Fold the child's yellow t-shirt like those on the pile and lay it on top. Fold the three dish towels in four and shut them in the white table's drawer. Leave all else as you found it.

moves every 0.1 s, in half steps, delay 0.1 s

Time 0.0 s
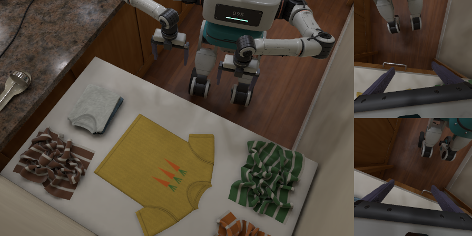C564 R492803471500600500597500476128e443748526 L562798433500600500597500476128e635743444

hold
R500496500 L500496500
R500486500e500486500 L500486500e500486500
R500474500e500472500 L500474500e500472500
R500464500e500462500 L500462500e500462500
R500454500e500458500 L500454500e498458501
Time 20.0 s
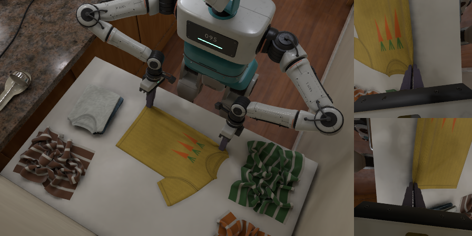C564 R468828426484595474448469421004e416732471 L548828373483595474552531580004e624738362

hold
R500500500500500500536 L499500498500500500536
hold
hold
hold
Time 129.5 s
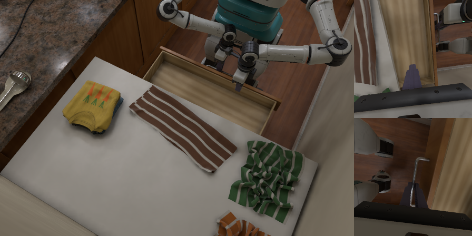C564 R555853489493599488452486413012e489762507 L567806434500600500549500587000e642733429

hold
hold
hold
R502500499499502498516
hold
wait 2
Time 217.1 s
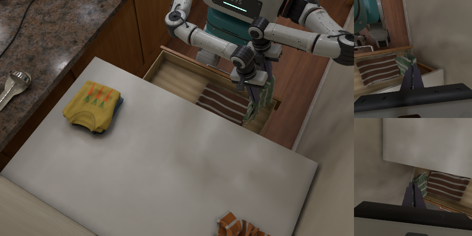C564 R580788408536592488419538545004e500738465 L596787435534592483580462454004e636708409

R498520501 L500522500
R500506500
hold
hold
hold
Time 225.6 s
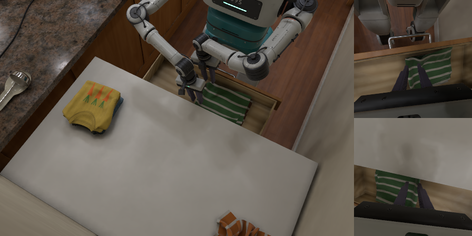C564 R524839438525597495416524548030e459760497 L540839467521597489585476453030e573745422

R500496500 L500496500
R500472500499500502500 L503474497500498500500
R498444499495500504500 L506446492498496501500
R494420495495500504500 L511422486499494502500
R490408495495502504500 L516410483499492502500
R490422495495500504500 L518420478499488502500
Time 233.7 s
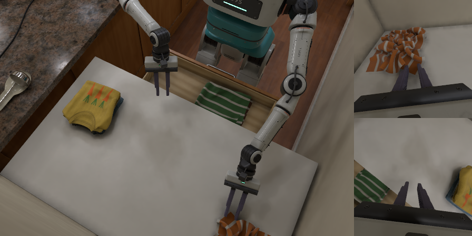C564 R484801425500593463400500498030e445739514 L552827301474562426406500533030e609760409

hold
L499502498
hold
L499502498
L499502496
hold
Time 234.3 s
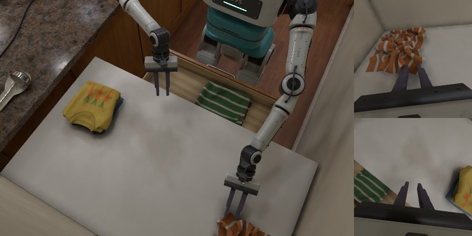C564 R484801425500593463400500498030e445739514 L551828300474562426406500533030e607760409

L499502498
L499504498
L499504498
L499504498
L499504498500500500500
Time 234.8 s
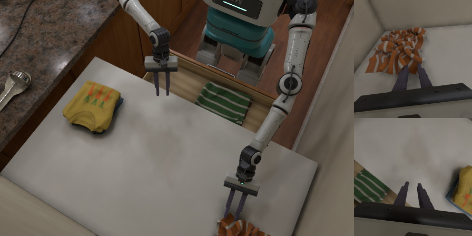C564 R484801425500593463400500498030e445739514 L551828299474562426406500533030e605760410

L500504500
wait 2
L500504500500500500497
hold
L500506500
hold
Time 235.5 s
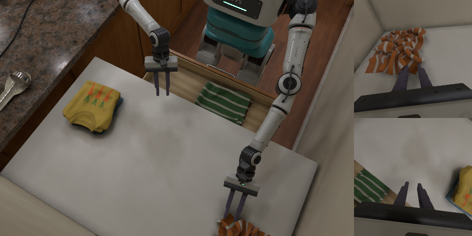C564 R484801425500593463400500498030e445739514 L551828299474561425406500533028e604761410

L500506500502500499497
hold
L500508500502500499497
hold
L502508501499500498497
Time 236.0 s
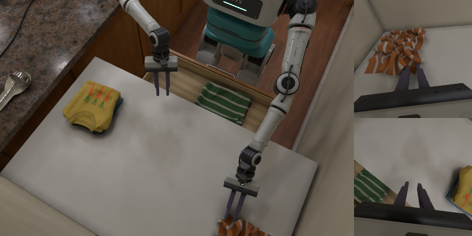C564 R484801425500593463400500498030e445739514 L551828299474561425406500533021e602761411

hold
L502508501502500499497
L502510499
L502510499502500499497
hold
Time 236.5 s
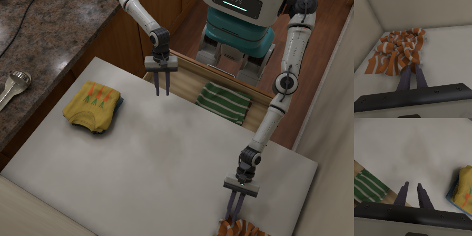C564 R484801425500593463400500498030e445739514 L551828298474561425406500533013e601761411

L502510501502500499497
hold
L502510501502498499497
hold
L501510502502500499497
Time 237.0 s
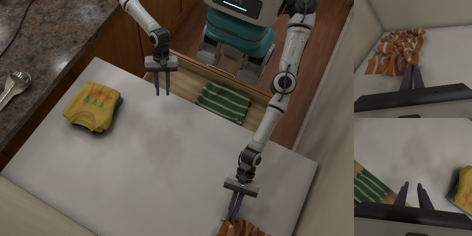C564 R484801425500593463400500498030e445739514 L551828298474561425406500533006e600761412

hold
hold
hold
L502512501
hold
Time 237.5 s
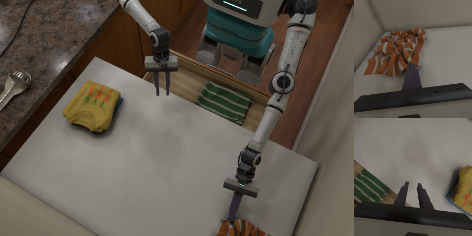C564 R484801425500593463400500498030e445739514 L551828298474561425406500533000e598761412

L503512503
hold
hold
hold
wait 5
L502512501
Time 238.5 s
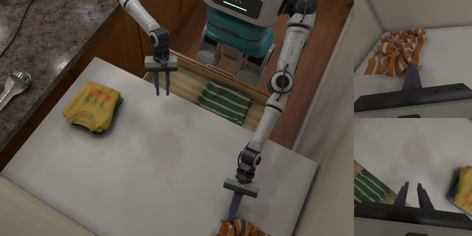C564 R484801425500593463400500498030e445739514 L551828298474561425406500533000e598761412

hold
hold
hold
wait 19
L500512506
L498512515
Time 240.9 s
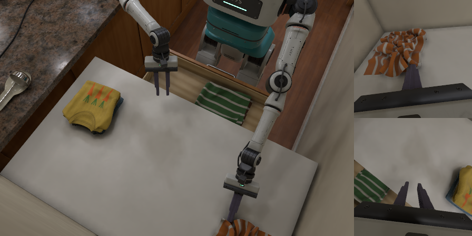C564 R484801425500593463400500498030e445738514 L551828298474561425406500533000e596761413

L497512526
L500512534
L495512537
L491512538
L491512538
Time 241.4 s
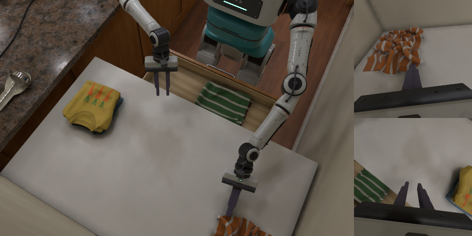C564 R484801425500593463400500498030e445738514 L549828304474560425406500533000e613759408

L488512537
L488514535
L488514535
L486514536
L486514536
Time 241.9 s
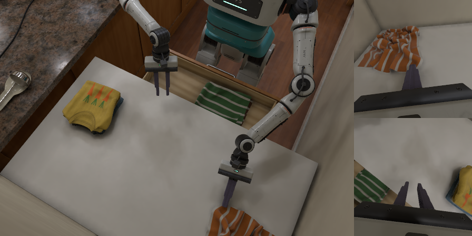C564 R484801425500593463400500498030e445738514 L545828313474560425406500533000e618760408

L485514534
L483514534
L481514535
L481514535
L481514535
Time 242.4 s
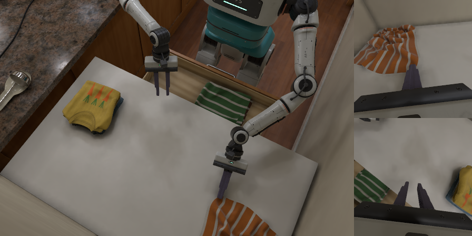C564 R484801425500593463400500498030e445738514 L541828322474560425406500533000e619761408

L479514534
L481514529
L486514523
L492514515
L497514509
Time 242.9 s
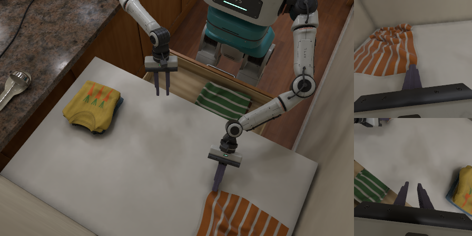C564 R484801425500593463400500498030e445738514 L537828328474560425406500533000e618762409

hold
hold
hold
hold
hold
hold
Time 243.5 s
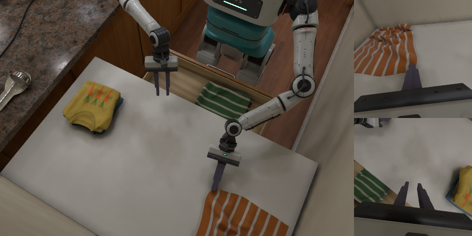C564 R484801425500593463400500498030e445738514 L537828328474560425406500533000e618762409

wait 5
L495514512
L490514522504502499500
L485514532506502498500
L482514537506502498500
L479514542506504498500
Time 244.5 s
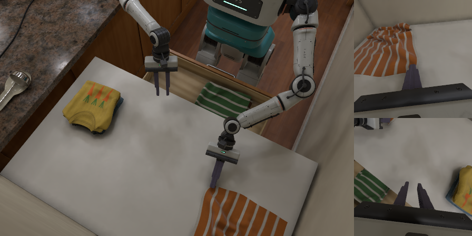C564 R484801425500593463400500498030e445738514 L534828333473561426406500534000e618763409

L479514542
L479512542508502498500
L480512544508502498500
L479512542506502498500
L479512542506502498500
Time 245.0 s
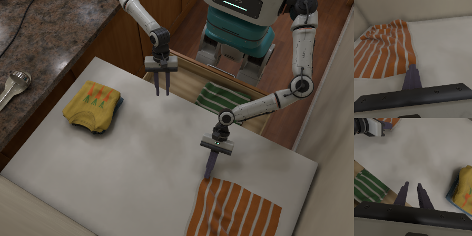C564 R484801425500593463400500498030e445738514 L529828343473564428407500536000e616763409

L477512542506504498500
L479512542506504498500
L479510542506502498500
L479510542506502498500
L478510544506502498500
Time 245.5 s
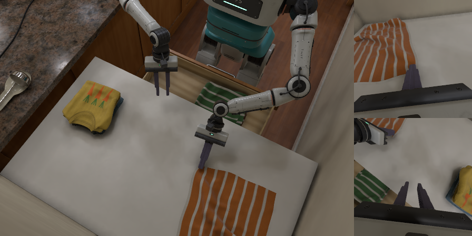C564 R484801425500593463400500498030e445738514 L523828354472566430407500538000e614764410

L479510542506502498500
L479510542506504498500
L479510542
L479510542504502499500
L479510542504502499500
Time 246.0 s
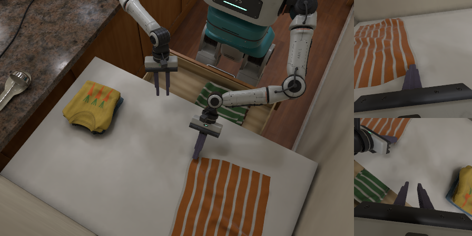C564 R484801425500593463400500498030e445738514 L517828364471568432408500540000e610766411

L479510542505502496500
L479508542505504496500
L477508542
L481508539504502499500
L483508534
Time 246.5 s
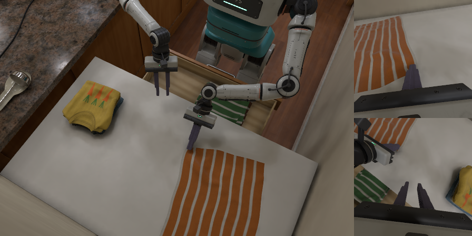C564 R484801425500593463400500498030e445738514 L511828375470569434409500542000e604767413

L490508524504502499500
L494508514
hold
hold
L501508502
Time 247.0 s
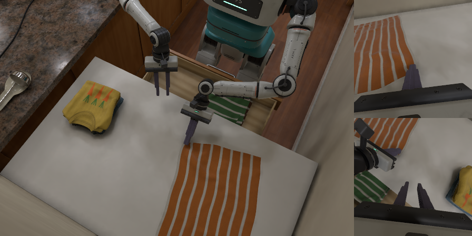C564 R484801425500593463400500498030e445738514 L509828379470570435410500543000e603768414

L501508502502500499532
R499500498 L505492503504500499500e503484491
R500502494 L514470504508500498500e509462481
R502502487 L525454501510498497500e520456477
R505504482498502501500 L539456499511496495500e529462479
R510508476498504501500 L552464493513496494500
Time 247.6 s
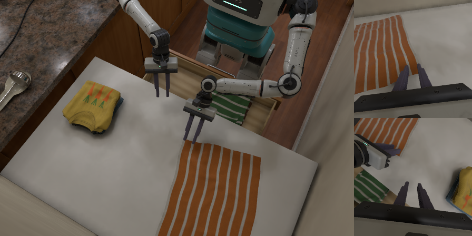C564 R485801423500593462400500499030e446739512 L515820379472575440409500541032e607760409

R510510472498504499500 L564472485515494493500
R515514466498504499500 L577478477517494493500
R518518463498504501500 L584484473517494493500
R523518460496504501500 L587486471515494493500
R525518457496504501500 L589490471515492493500
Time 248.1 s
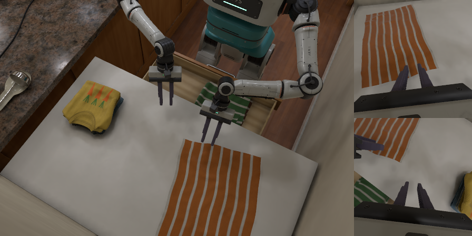C564 R489805413499592460400500503030e450741503 L536814373480584450407500537032e625753406

R526520455498506501500 L588496473515492493500
R527522452498506499500 L583498477515494495500
R531522449496506499500 L579504478515492495500
R534522448494506502500 L578508481515492493500
R541526442494506502500 L578516483515492493500
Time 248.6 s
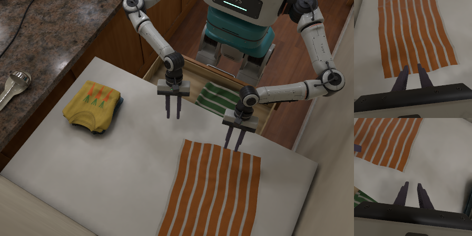C564 R497811399496591458400500509030e460745491 L559814366487591461405500530032e641750407

R545528436496508501500 L578520483515490495500
R549528433496508501500 L578524483515490495500
R551530432496506499500 L576528483515492495500
R542526446496506499500 L561526488511494497500
R530516462496504501500 L541518492508496498500
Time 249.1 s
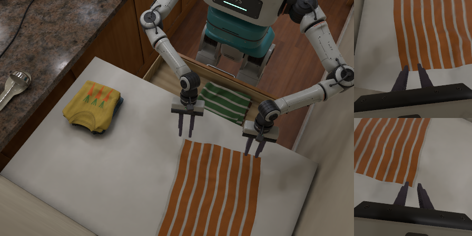C564 R510819382493590456401500515030e478750476 L580821362494596474403500522032e652750411

R515508479 L522508496504498499500
hold
hold
R500500500
hold
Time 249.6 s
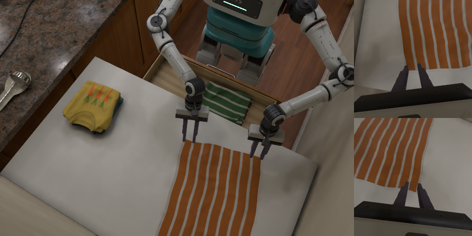C564 R512820379493589455401500516030e481751474 L582822361494597475402500522032e653750411

R500502500 L500502500
R499508498500502500500 L499508498
R497514497500504500500 L499514496500498500500
R499520496500504500500 L498518492
R499524496502504499500 L498522492500498500500
R499526496502504499500 L496522493
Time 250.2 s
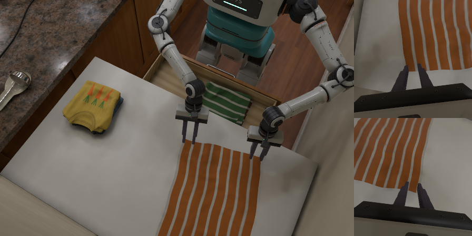C564 R512824378492589456402500518030e483753474 L582825360495597475402500521032e652751411

R499522496500504500500 L496520493
R499516498500504500500 L496514495498498501500
R499510498 L501508496
L502504499
hold
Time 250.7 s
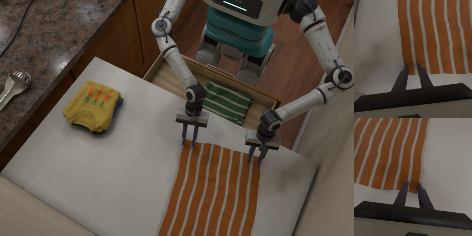C564 R511829377491590457402500521030e486755473 L581829358495597475402500519032e650753411

L500500500
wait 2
R499502498 L500504500
R499504498 L499506498
L499508498
hold
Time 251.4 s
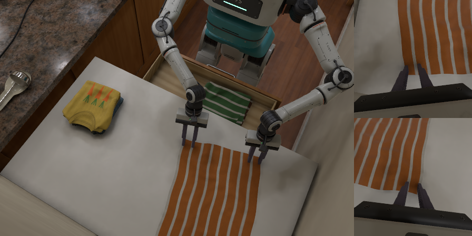C564 R511829377491590457402500521030e486755473 L581829358495597474402500519032e650753411

R499504498
R499506498 L500510500
hold
R499506498 L500508500
hold
hold
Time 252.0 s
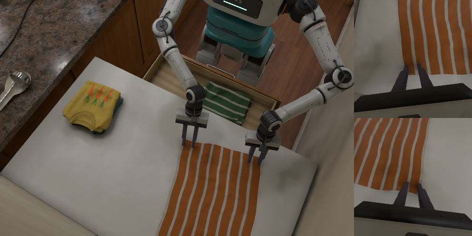C564 R511829377491589456402500521030e486755473 L581829358495596474402500519032e650753411

hold
R500508500502500499497 L500510500502500499497
hold
L500508500
R499508498500500500497 L500508500500500500497
hold
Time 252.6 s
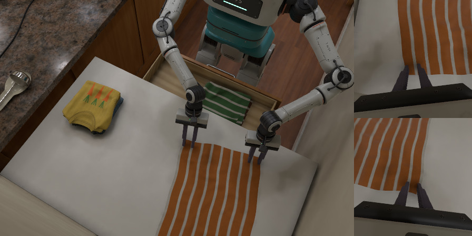C564 R511829377491590457402500521025e487755473 L581829358495597475402500519026e650753411

R498508501500500500497 L502510499500500500497
hold
R498508501502500501497 L502510499502500499497
hold
R498508501502500499497 L502510501499500498497
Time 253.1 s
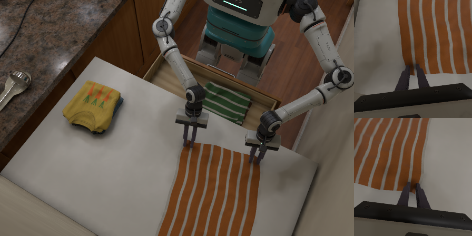C564 R512829377491590456402500521019e487755473 L581829358495597475402500519021e650753411

R498510501
R498510501500500500497 L502510501502500499497
hold
R496510501502502501497 L502510499502500499497
hold
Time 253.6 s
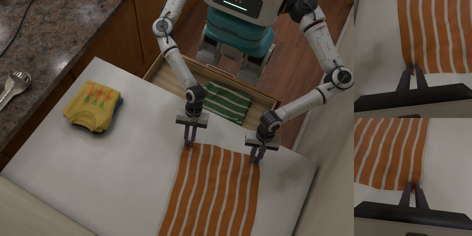C564 R512829377491589456402501521012e487755473 L581829358495597475402500519014e650753411

R494510502502500501497 L504510501499500498497
hold
R494512500502500501497 L506510500501500498497
hold
R490512503501502502497 L506512498501500498497
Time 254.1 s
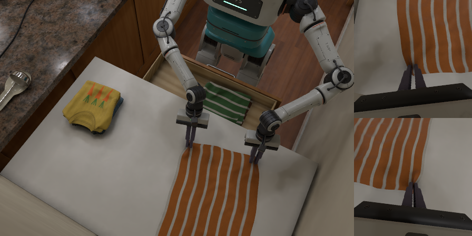C564 R512829376492590456402501521005e487755473 L581829358494596474402500519010e649753411

hold
hold
hold
R488512502 L510512497501500498497
R488514502503502503507
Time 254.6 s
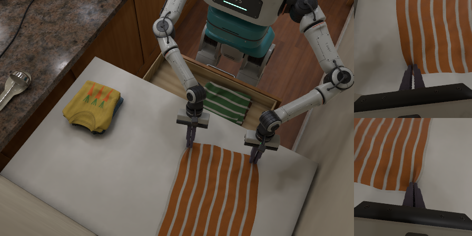C564 R513829376492589455402502521003e487755473 L580829358494597475402499520002e649753411

hold
hold
hold
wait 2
R486514502502502501490
R488512502 L512510498
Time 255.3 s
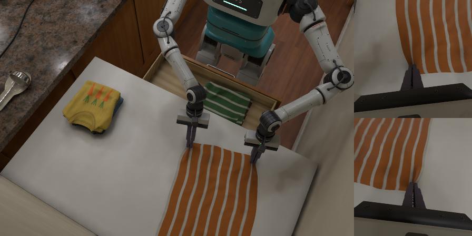C564 R513829376492589456402501521003e487755473 L580829358493597475402499520002e649753411

R490502503503502503500 L510500499499500496500
R493490504504504505500 L507488502496502495500
R494472508504508505500 L502470506496506495500
R497456511503508503500 L497456511495506497500
R498450513503508503500 L491448513495506497500
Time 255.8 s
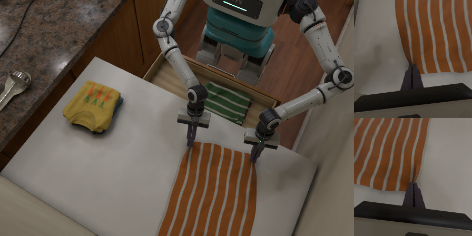C564 R513825377490590458403500524003e486752472 L579825360494596473403500523002e651751411

R501446516501506502500 L486444517495506497500
R497442524501506502500 L480442525496506499500
R489438533501506502500 L474440531496506501500
R481436541500504500500 L471438534494506502500
R477434547500504500500 L467434537494506502500
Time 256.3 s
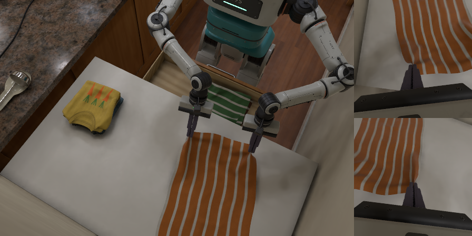C564 R512809384486590458404498530002e477744475 L574809366492595469404501528002e651746410

R470432553500506500500 L466432540496504501500
R467430556500506500500 L465434542496504501500
R465430557500504500500 L465432544496506501500
R465428557500504500500 L465432544496506501500e471472488
R465428557500506500500 L467432541496504501500e471468488
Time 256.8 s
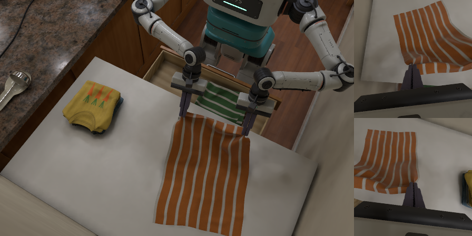C564 R503789399484589457406499534002e463735485 L565790378489593464406501533002e645740407

R468430554500506500500 L467432541496504501500
R471432550499504502500 L466432540494504502500
R473430548499504502500 L468432539494504502500
R475428547496506501500 L468430539494506502500e471446494
R475428547496506501500 L467430537494506502500e473422500
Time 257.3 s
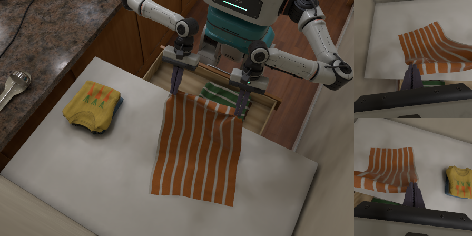C564 R495769414481588456408499538002e455726496 L556770390486590460407502537002e635730404

R473428550497504503500 L467428537495504504500e475418506
R473426548497504503500 L467430537495504504500e474424510
R477428547497506503500 L467430537494506502500e473424514
R476430545497506503500 L469430536494506502500e472432517
R478430544497504503500e491452545 L471430536495504504500e475434522
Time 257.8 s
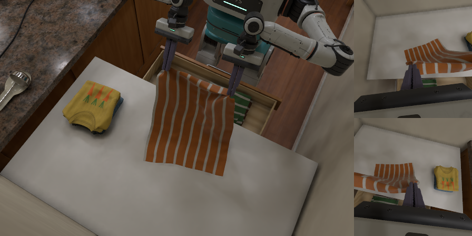C564 R488749427477585453409499542002e450717506 L547750400481587455409502542002e627708408

R479432542496504501500e494446550 L472434533495504504500e478440523
R482434539494506502500e498448549 L474436533493506504500e480446523
R484438536494506502500e501454544 L478438530493506504500e485444527
R485440534497504503500e503456543 L481440527495504504500e485450527
R487440533497502503500e504462541 L481442529495502504500e483460526
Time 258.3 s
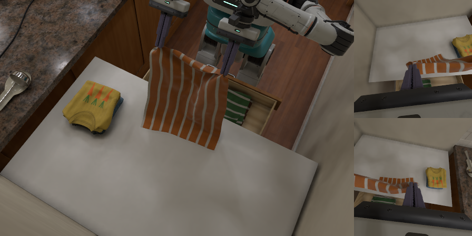C564 R483730438473582450411499546002e449703519 L540732409477584451411502545002e622693415

R486444531497502503500e505468536 L483444528495502504500e489454533
R488446529496502501500e507468538 L485446526493502504500e491454534
R490446528496502501500e508472533 L486446523493502504500e490464528
R492448528497502503500e510474533 L486450523494504502500e487472525
R490450524495502504500e512472532 L488450522492504502500e492468530
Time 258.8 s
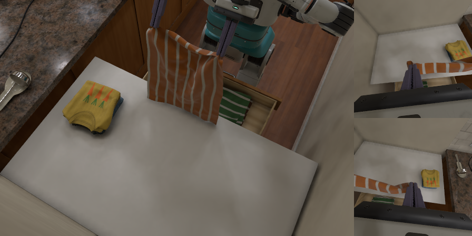C564 R479715447470579447412499548002e451695530 L535716417473580447412501547002e619682423

R492452521495502504500e510476526 L490454522493502504500e500464535
R497464518496502501500e508482519 L494464514e502474527
R499478511498502501500e506488513 L496478507499502502500
R497492503e504494507 L499490502
R498498501 L500498500498500501500
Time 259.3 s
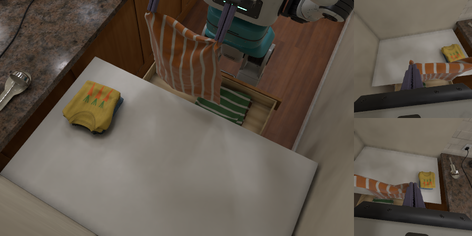C564 R478705452468577445413499549002e453690535 L533707421470577444413501549002e619676429

L500500500
hold
hold
hold
hold
